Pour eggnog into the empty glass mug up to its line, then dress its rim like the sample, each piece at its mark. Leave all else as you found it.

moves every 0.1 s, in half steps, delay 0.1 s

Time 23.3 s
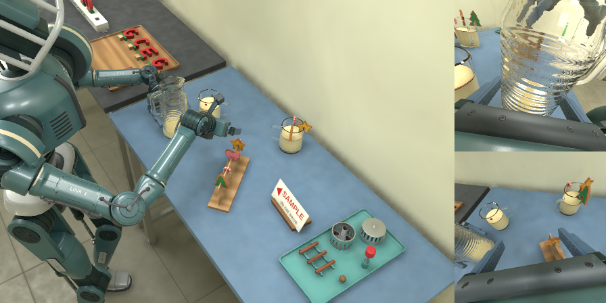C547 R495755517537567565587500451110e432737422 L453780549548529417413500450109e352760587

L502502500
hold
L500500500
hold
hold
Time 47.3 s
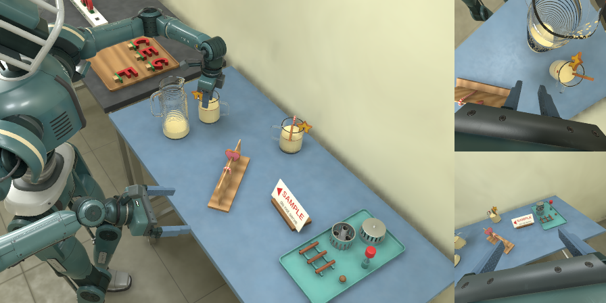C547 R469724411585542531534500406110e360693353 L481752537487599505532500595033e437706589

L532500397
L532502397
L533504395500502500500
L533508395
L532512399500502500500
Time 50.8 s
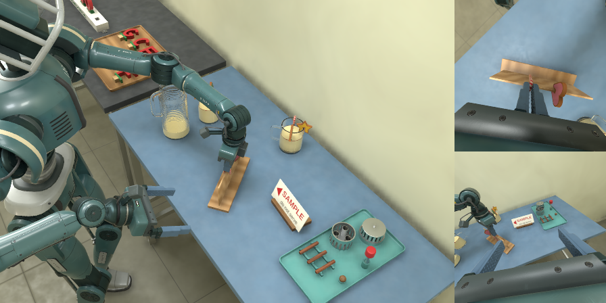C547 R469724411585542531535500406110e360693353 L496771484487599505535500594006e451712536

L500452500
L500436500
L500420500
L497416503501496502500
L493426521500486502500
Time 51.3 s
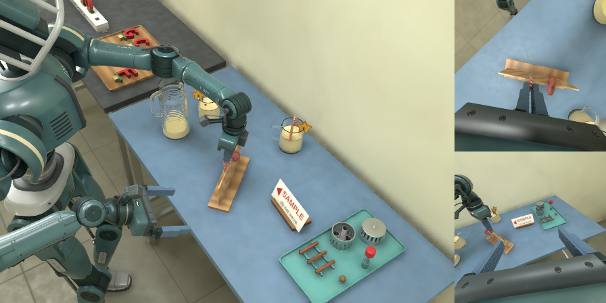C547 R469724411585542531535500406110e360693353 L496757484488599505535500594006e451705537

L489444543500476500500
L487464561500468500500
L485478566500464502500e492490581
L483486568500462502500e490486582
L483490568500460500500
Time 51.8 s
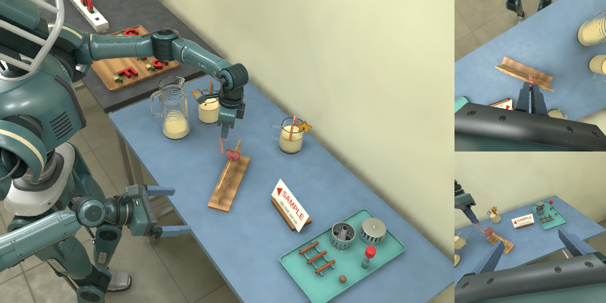C547 R469724411585542531535500406110e360693353 L494743496487599502513500599006e452700551

L483492568500460500500
L485494568500462502500
L485494568500462502500
L483496568500462502500
L482496570500460500500
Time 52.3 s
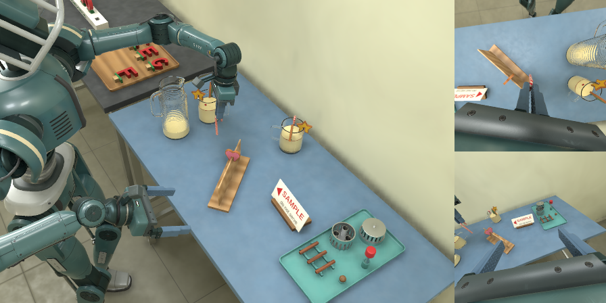C547 R469724411585542531535500406110e360693353 L490741514487599497477500597006e447699571

L485498568500460500500
L485498568500462500500
L485500568500462502500
L485500568500462502500
L485502568500462500500
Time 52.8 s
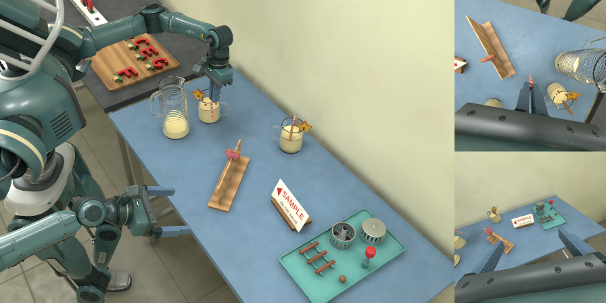C547 R469724411585542531535500406110e360693353 L486741531489599493447500585006e438700588

L485504568500462500500
L484504570500462500500
L484504570500460500500
L487508569500460500500
L487512569500462502500
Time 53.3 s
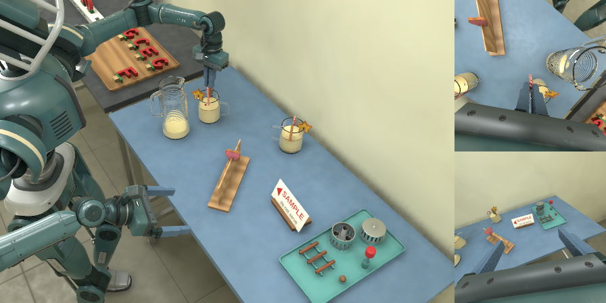C547 R469724411585542531535500406110e360693353 L482742551493599488418501557006e426701602

L485512566500464502500
L489510553502470500500
L493506537502480500500
L496504517500490500500
L499502506
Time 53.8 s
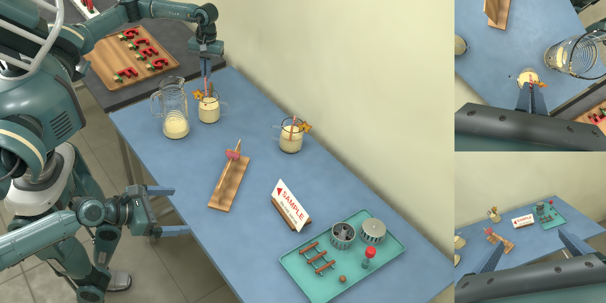C547 R469724411585542531535500406110e360693353 L479744566496599487405500531006e416702609

hold
hold
hold
L499504489
L495510480
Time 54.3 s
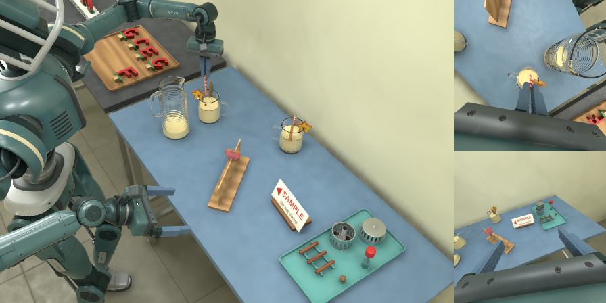C547 R469724411585542531534500406110e360693353 L479744567496599487404500529006e415702610

L493524471
L493538469e502506499
L496550483e500506500
L500556498
L500556506
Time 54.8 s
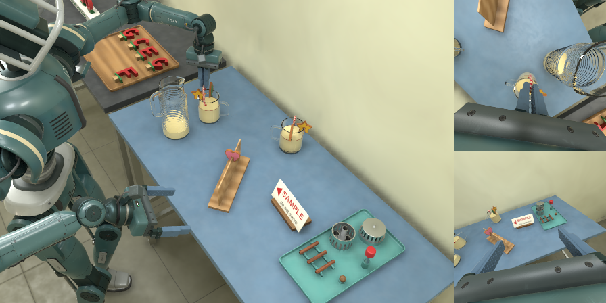C547 R469724411585542531535500406110e360693353 L478752561496599487404500530006e416703609

L502550507
L503540505
L501530502
L500526502
L501524502
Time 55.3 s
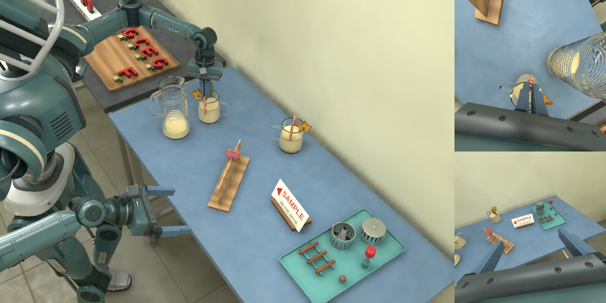C547 R469724411585542531535500406110e360693353 L478764562496599487404500530006e416707609

L500522502
L500518500
L500510500
hold
hold
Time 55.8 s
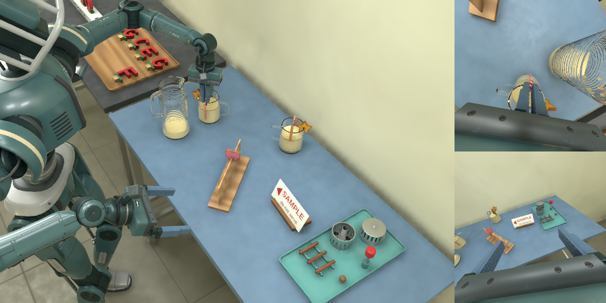C547 R469724411585542531534500406110e360693353 L478769562496599486404500530006e416708609

L500500500500500500516
hold
hold
hold
hold
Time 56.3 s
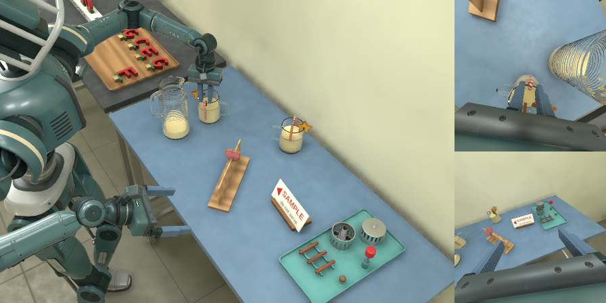C547 R469724411585542531535500406110e360693353 L478769563496599486404500530022e416708609

L500490500
L500478500
L500456500
L500438500500500500528
L500426502
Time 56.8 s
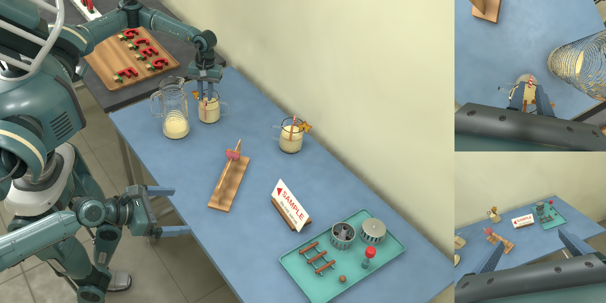C547 R469724411585542531535500406110e360693353 L478765563496599486404500530022e416707609

L501418502
L501412504
L502410507
L502416509
L500428506
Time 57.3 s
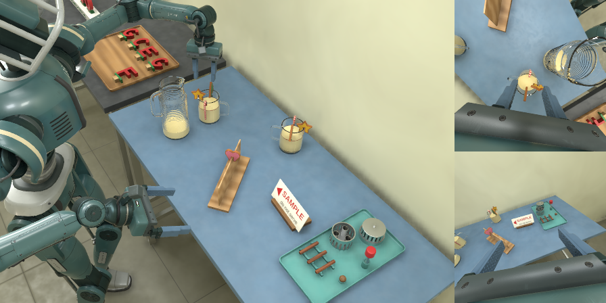C547 R469724411585542531534500406110e360693353 L478742564496599487405500530050e416702609

L501448504e505476495
L501468502e505486497
Le502496499
L500498500
hold
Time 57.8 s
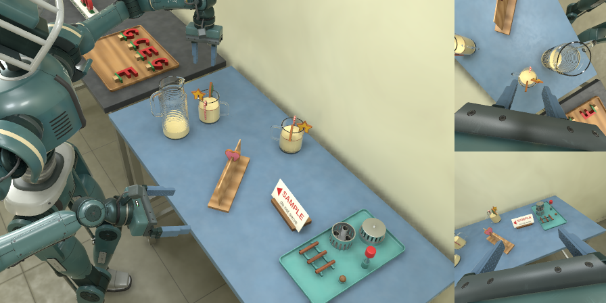C547 R469724411585542531534500406110e360693353 L479730565496599487405500530050e418697608

hold
hold
hold
hold
hold
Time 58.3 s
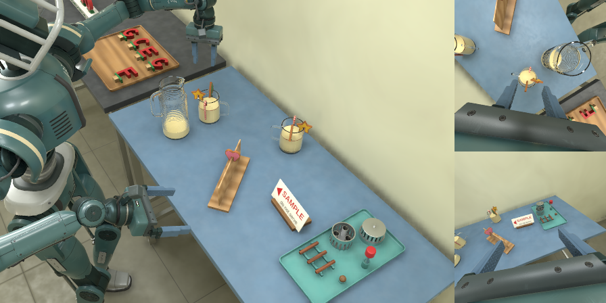C547 R469724411585542531534500406110e360693353 L479730565496599487405500530050e418697608

hold
hold
hold
hold
hold
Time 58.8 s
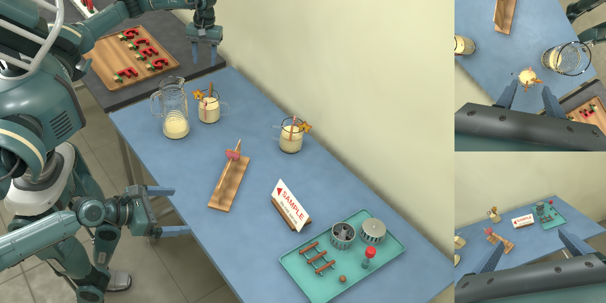C547 R469724411585542531534500406110e360693353 L479730565496599487405500530050e418697608

hold
hold
hold
hold
hold
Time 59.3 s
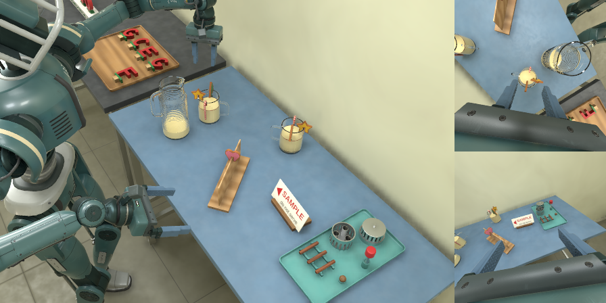C547 R469724411585542531534500406110e360693353 L479730565496599487405500530050e418697608

done
